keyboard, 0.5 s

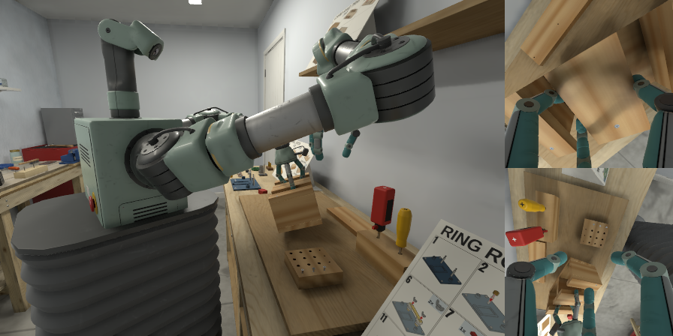R 188 101 611, 0 100 0, -99 0 12, 75, tips 0 -45 146, 39 23 147, -39 23 147. L 158 278 922, 29 95 -8, -15 -3 -99, 85, tips 0 73 145, 29 -28 146, -25 -29 145. Base. Camera 462, 0 22 97, 100 1 0

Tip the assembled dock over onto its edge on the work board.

L> d10 f12 w2 e5 l4 x15
